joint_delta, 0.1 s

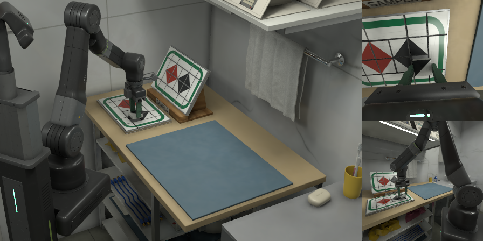R joints -2 32 96 0 52 37, 501 -54 51, -1 0 -100, -58 -81 1, 47. Torso joints 347. Base. Camera -1330 -1089 1215, 79 36 -50, 42 -91 2

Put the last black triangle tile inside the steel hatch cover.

R496512497509487503490 B500500500
